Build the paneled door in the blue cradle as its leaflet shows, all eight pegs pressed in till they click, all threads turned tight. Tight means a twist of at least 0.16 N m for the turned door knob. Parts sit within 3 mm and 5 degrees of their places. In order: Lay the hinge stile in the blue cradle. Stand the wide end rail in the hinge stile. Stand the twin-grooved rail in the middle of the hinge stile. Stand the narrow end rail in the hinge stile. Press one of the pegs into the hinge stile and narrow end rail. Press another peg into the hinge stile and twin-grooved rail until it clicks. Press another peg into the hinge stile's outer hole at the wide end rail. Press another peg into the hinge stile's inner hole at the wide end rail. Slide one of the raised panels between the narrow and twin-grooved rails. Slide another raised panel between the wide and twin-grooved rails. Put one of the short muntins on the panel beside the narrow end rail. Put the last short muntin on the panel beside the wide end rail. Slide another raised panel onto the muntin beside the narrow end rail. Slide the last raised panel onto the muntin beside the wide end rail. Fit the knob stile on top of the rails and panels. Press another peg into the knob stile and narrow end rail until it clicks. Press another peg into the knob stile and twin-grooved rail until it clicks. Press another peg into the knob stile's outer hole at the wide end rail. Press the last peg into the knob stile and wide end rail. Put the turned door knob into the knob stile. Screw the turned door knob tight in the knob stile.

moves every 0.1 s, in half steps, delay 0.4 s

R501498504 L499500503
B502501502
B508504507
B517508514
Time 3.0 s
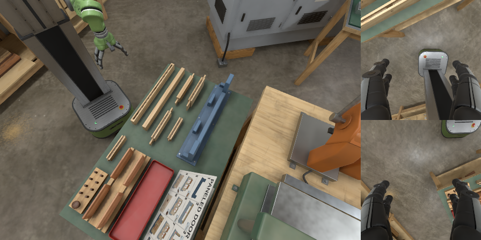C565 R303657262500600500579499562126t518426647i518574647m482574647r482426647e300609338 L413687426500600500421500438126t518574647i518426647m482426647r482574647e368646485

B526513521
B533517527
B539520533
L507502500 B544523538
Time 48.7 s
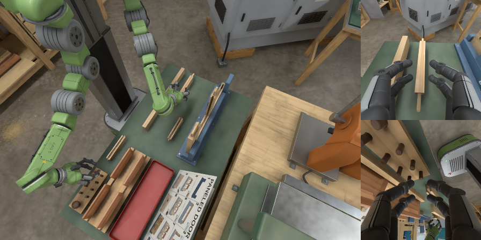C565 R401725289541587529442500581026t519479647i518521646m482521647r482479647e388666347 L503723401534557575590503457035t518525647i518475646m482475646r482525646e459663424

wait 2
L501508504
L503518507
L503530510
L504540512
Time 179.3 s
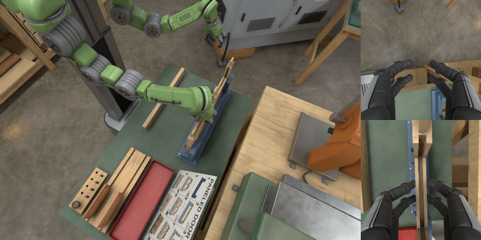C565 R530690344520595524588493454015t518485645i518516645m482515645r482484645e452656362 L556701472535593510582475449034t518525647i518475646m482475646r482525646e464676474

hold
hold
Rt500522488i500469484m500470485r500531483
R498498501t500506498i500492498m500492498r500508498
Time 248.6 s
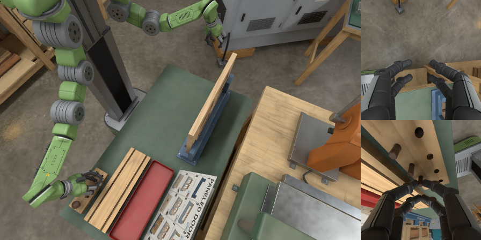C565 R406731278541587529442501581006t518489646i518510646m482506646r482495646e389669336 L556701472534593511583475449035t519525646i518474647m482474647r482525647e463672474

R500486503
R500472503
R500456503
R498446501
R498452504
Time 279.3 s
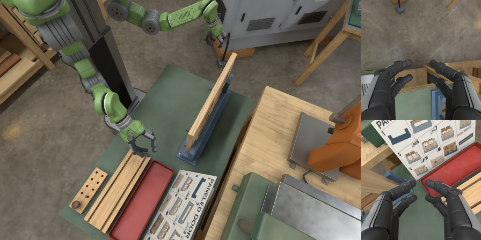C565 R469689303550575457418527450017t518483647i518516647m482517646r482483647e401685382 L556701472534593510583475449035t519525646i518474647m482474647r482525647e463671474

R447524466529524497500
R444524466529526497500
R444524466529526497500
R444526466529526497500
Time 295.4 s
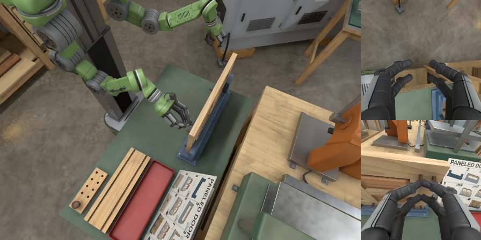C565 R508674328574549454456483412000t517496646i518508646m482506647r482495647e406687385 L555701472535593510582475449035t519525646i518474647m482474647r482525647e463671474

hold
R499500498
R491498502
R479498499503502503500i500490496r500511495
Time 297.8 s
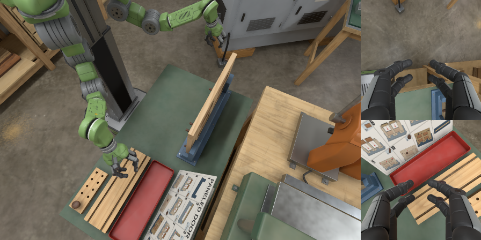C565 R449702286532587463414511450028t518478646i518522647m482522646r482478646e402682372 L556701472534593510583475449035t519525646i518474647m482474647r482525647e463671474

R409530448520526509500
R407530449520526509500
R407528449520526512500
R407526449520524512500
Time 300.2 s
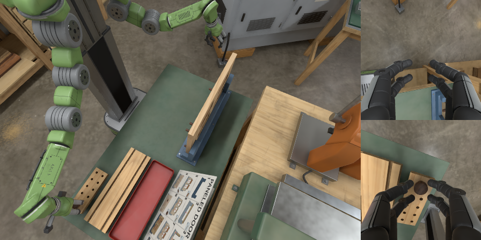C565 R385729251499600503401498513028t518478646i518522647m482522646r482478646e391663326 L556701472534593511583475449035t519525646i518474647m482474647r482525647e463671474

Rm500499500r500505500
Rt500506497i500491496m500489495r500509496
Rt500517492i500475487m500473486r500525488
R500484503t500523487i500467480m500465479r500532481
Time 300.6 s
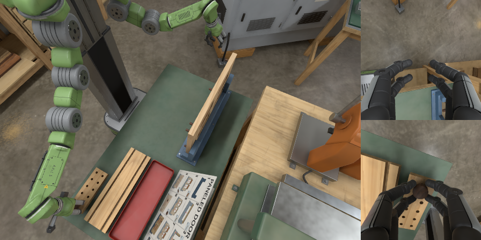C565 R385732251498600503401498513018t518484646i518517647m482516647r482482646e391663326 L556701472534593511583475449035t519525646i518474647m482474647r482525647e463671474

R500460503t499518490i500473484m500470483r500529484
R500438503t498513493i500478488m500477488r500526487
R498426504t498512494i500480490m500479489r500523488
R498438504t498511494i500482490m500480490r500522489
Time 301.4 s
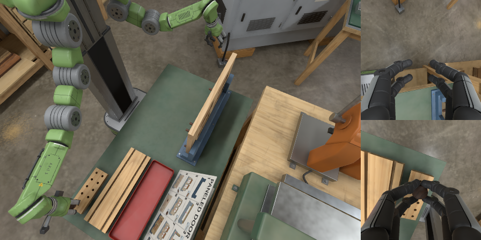C565 R385723251498600502401498513000t520492644i518508644m482509644r482487645e391660327 L556701472534593511583475449035t519525646i518474647m482474647r482525647e463671474

Rt498509496m500483492
R501498504
R501498507
hold
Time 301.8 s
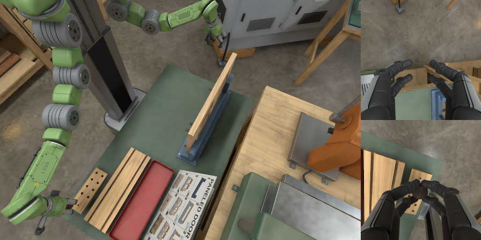C565 R385717251498600503401498513001t520492644i518508644m482509644r482487645e391658326 L556701472534593511583475449035t519525646i518474647m482474647r482525647e463671474

R500496503
Rt498509496i500485493m500484492r500518492
Rt498508496i500486493
R501498504m500485493r500517492
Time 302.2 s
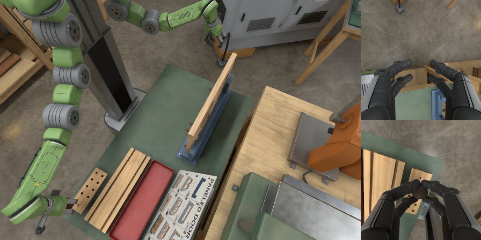C565 R385717252498600503401498513001t520491644i518508644m482509645r482487645e391659327 L556701472534593511583475449035t519525646i518474647m482474647r482525647e463671474

R510496510497498500500
R523494515496492501500
R541490526491486502500
R560488533487480500500
R576486544484474500500
R587484548481470502500
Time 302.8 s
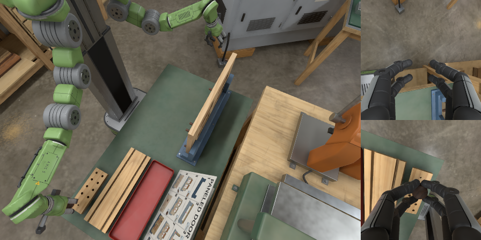C565 R386717252499600503401498513001t520491644i518508644m482509645r482487645e392659328 L556701472534593511583475449035t519525646i518474647m482474647r482525647e463671474

R591482550481468505500
R593482548481468505500
R593482548483468504500
R590482548482466507500
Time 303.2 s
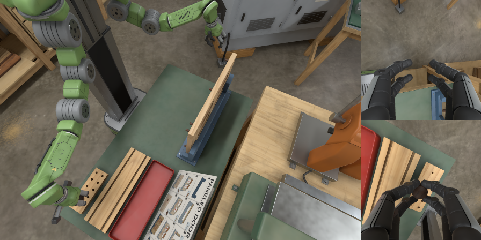C565 R399714258498600493400498498001t520491644i518508644m482509645r482487645e397666339 L556701472534593511583475449035t519525646i518474647m482474647r482525647e463671474

R587480548482466507500
R587480551482468507500
R586480549482468507500
R584480550481468508500
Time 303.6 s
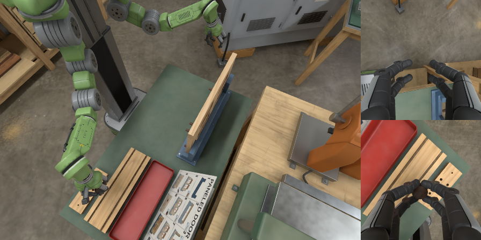C565 R419711268498597477403492475001t520491644i518508644m482509645r482487645e404673354 L556701472534593511583475449035t519525646i518474647m482474647r482525647e463671474

R583478551479468506500
R581478553479468506500
R580478554482468507500
R577478554482468507500
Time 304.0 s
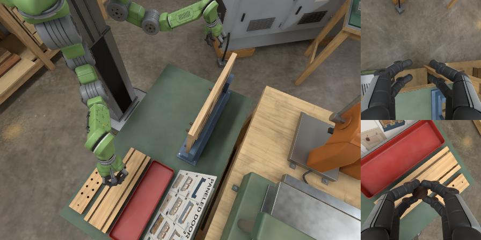C565 R438706278499593464413481454001t520491644i518508644m482509645r482487645e407676365 L556701472534593511583475449035t519525646i518474647m482474647r482525647e463671474

R575478555481468508500
R572480557479470509500
R570480562478470508500
R566480562479468506500
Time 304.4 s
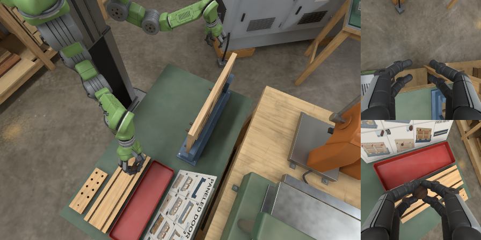C565 R456702289504587450427469439001t520491644i518508644m482509645r482487645e408678374 L556701472534593511583475449035t519525646i518474647m482474647r482525647e463671474

R563480565481468508500
R560480565479470509500
R558482566478470508500
R554484564478472508500
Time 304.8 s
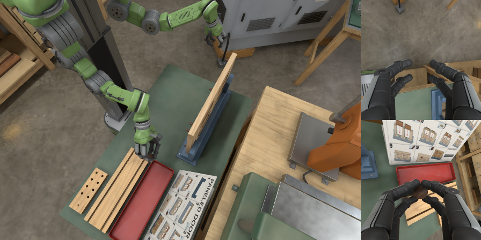C565 R470698299510580441443456431001t520491644i518508644m482509645r482487645e408679380 L556701472534593511583475449035t519525646i518474647m482474647r482525647e463671474

R534490542485482504500
R510496515496492501500
R498498501
hold
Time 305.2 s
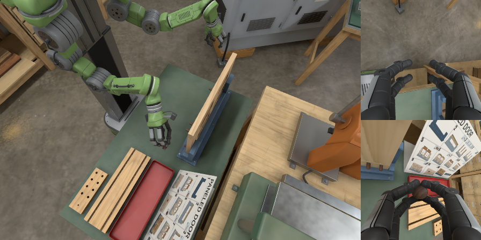C565 R486693314521569431465440429001t520491644i518508644m482509645r482487645e408680385 L556701472534593510583475449035t519525646i518474647m482474647r482525647e463671474

hold
hold
R496500498
R496500495
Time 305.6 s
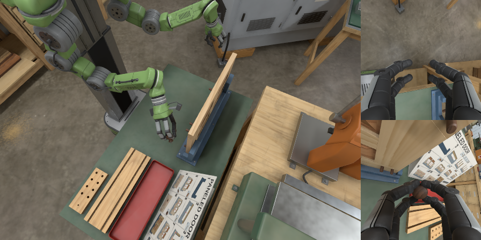C565 R491691320526565429472434430001t520491644i518508644m482509645r482487645e407681386 L556702472534593510583475449035t519525646i518474647m482474647r482525647e463671474

R497500497
hold
hold
R518492532490488503500
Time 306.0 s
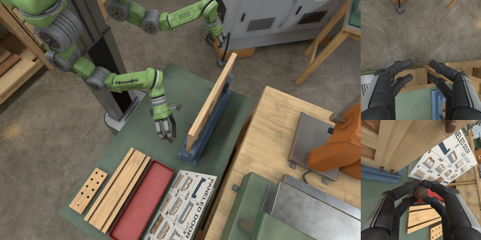C565 R491691319526565429472435430001t520491644i518508644m482509645r482487645e407681386 L556701472534593510583475449035t519525646i518474647m482474647r482525647e463671474

R538484559481476508500
R546482573476470509500
R545484572476470509500
R544486570475472507500
R542484569475472507500
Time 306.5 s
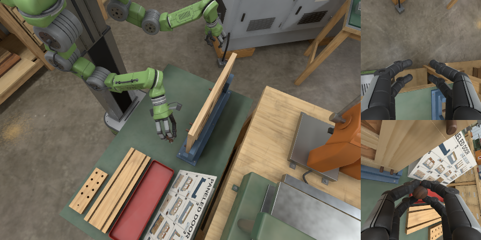C565 R492691321527564428475432431001t520491644i518508644m482509645r482487645e407681386 L556701472534593510583475449035t519525646i518474647m482474647r482525647e463671474

R540484568475472507500
R537484568475472507500
R536484566475472507500
R536484564473472509500
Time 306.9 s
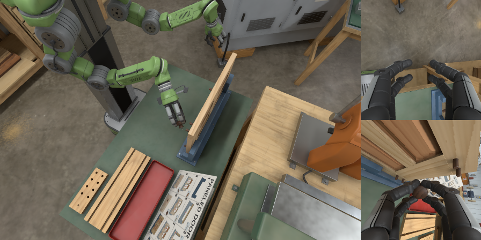C565 R501687335538554425492421439001t520491644i518508644m482509645r482487645e406681389 L556701472534593510583475449035t519525646i518474647m482474647r482525647e463671474

R535482562473472509500
R535482562474472506500
R533482560474472506500
R534480558473474504500
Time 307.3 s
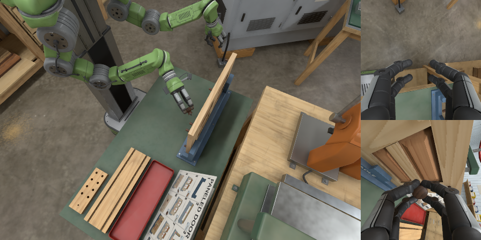C565 R512683351552541425510410458001t520491644i518508644m482509645r482487645e406682391 L556701472534593510583475449035t519525646i518474647m482474647r482525647e463671474

R532480556473474504500
R534480555471474503500
R533478553470474504500
R534478552470476501500
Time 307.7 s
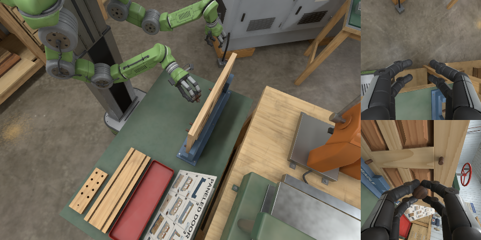C565 R519680363563531429520405477001t520491644i518508644m482509645r482487645e407682392 L556702472534593510583475449035t519525646i518474647m482474647r482525647e463671474

R534476552470476501500
R533478550469476500500
R530480543473480499500
R525482537477484498500
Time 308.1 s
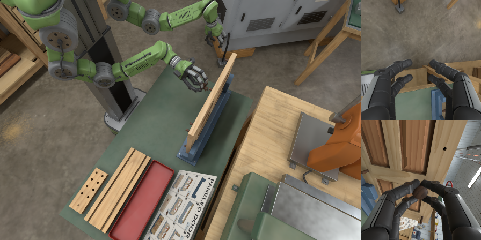C565 R528675377576518437526404505001t520491644i518508644m482509645r482487645e409682394 L556702472534593510583475449035t519525646i518474647m482474647r482525647e463671474

R516486526483488498500
R510490515489492499500
R503494507494496499500
hold
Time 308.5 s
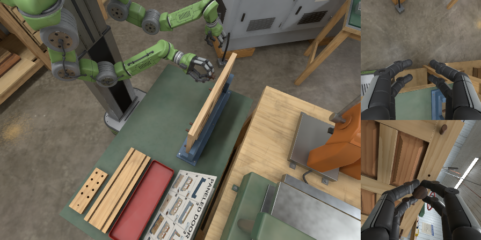C565 R535671387584506447524407527001t520491644i518508644m482509645r482487645e412682395 L556702472534593510583475449035t519525646i518474647m482474647r482525647e463671474

hold
hold
hold
R499498498498500501500
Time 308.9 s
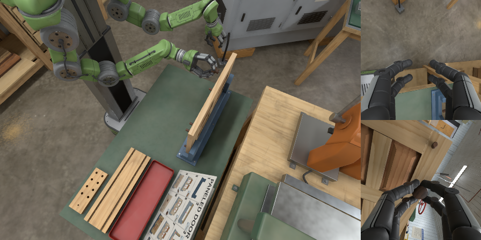C565 R540668392588500453521411540001t520491644i518508644m482509645r482487645e413682396 L556702472534593510583475449035t519525646i518474647m482474647r482525647e463671474

R500498497485498507500
R503500495476498512500
R505500493482500509500
R506498495
R506498495
R508498494
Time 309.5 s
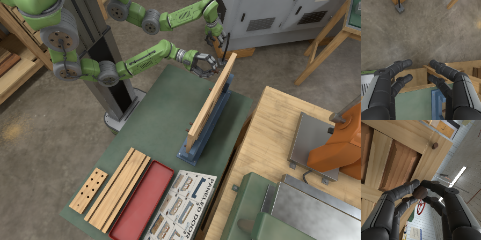C565 R540668392588500453522412541001t520491644i518508644m482509645r482487645e413682396 L556702472534593510583475449035t519525646i518474647m482474647r482525647e463671474

R506498495
hold
hold
R499500498541500480500t498509496i500485493m500483492r500518492
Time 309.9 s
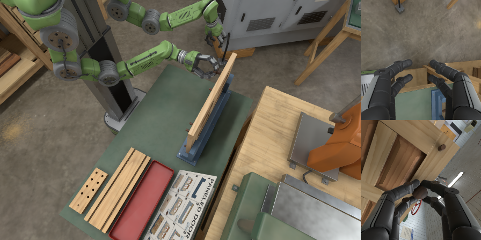C565 R542668391589500454526418551001t520491644i518508644m482509645r482487645e414681396 L556702472534593510583475449035t519525646i518474647m482474647r482525647e463671474

R499500498580500459500
R499500498593500450500
R499500498595498449500
R499500498595498449500
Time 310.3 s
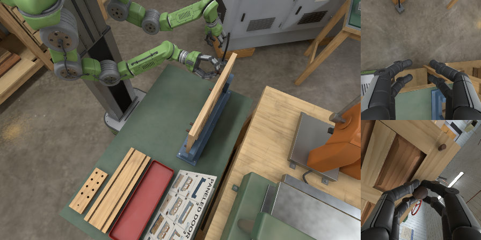C565 R543668391588500453527418550001t520491644i518508644m482509645r482487645e415681396 L556702472534593510583475449035t519525646i518474647m482474647r482525647e463671474

R500500500598500449500
R500500500596500451500t498508496i500486493m500484492r500517492
R498500501595500449500
R498500501595500449500
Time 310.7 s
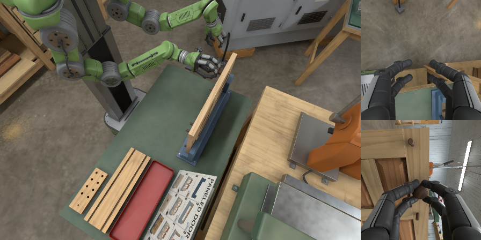C565 R543668391588500453500400499001t520491644i518508644m482510645r482487645e416684396 L556701472534593510583475449035t519525646i518474647m482474647r482525647e463671474

R500498500597500448500
R500498500597500448500
R498498501595500449500
R498498501595500449500
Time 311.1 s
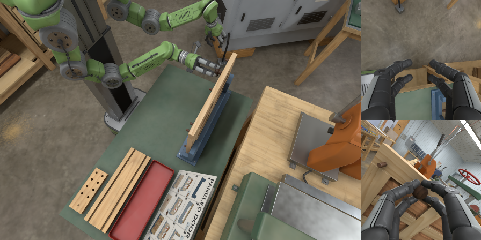C565 R543668391589500453463439430001t520491644i518509644m482510645r482487645e416687396 L556701472534593510583475449035t519525646i518474647m482474647r482525647e463671474

R498496501596500451500t498509496i500485493m500483492r500518492
R498496501595500449500
R498496501595500449500
R498496501595500449500
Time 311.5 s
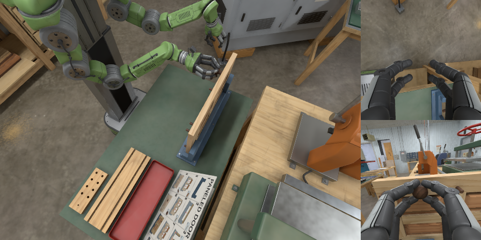C565 R543668390589500453454515412001t520491644i518509644m482510645r482487645e417689397 L556701472534593510583475449035t519525646i518474647m482474647r482525647e463671474

R498496501595500449500
R498496501595500449500t498508496i500486493m500484492r500517492
R498496501598500449500
R497496500598500449500
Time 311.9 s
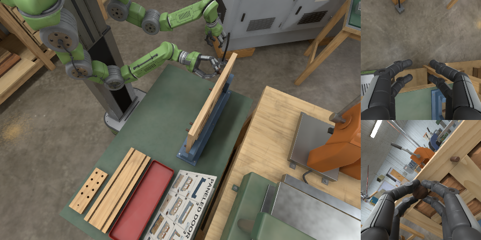C565 R543668390589500454469575442001t520492644i518509644m482510645r482487645e417691397 L556702472534593510583475449035t519525646i518474647m482474647r482525647e463671474

R497496500595500449500
R497496500595500449500
R497496500596500451500
R496496498596500451500
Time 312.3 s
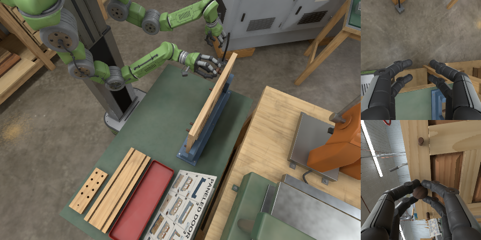C565 R543668391589500454509598517001t520491644i518509644m482510645r482487645e418692397 L556702472534593510583475449035t519525646i518474647m482474647r482525647e463671474

R496498498597500448500
R496498498595500449500
R497498500595500449500t499508496
R499498498595500449500t499503498i500491496m500490495r500512495
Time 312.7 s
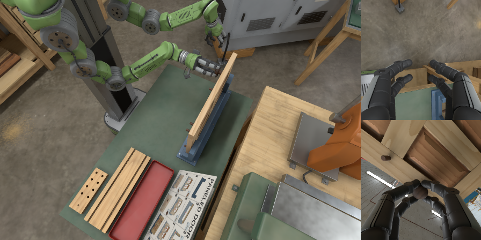C565 R543668391589501453539555574001t520492644i518509644m482510645r482487645e418693397 L556702472534593510583475449035t519525646i518474647m482474647r482525647e463671475

R497498497588500452500t499495501i500503500m500501500r500501499
R496498498556498470500t499490502i500510502m500509502r500494501
R496500498521498488500t499489503i500512503m500510502r500493502
Rt498491502i500510502m500510502r500493502
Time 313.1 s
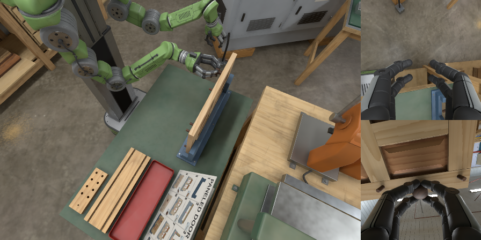C565 R543668391588500453546477586001t520491644i518509644m482510645r482487645e419694397 L556702472534593510583475449035t519525646i518474647m482474647r482525647e463671474

R497498500500500500500t499496501i500505501m500505501r500496501
Rt499500500i500501500m500501500r500499500
Ri500499500
hold
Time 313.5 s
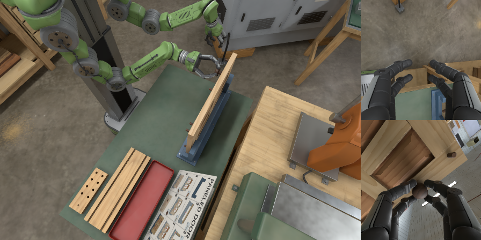C565 R543668391589500454535435567018t520482646i518517646m482516646r482483646e418694397 L556702472534593510583475449035t519525646i518474647m482474647r482525647e463671474

R496500498r500501500
R494500499493500503500
R494500499461500521500
R494500499426500539500
R497500500408500549500
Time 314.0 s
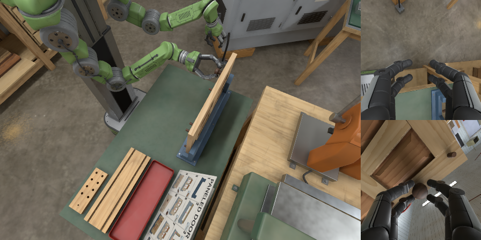C565 R543668391589500454535435567025t518479647i518520647m482520647r482479647e419694397 L556702472534593510583475449035t519525646i518474647m482474647r482525647e463671474

R497498500404500549500
R497498500404500549500
R497498500402500551500
R497498500404500549500
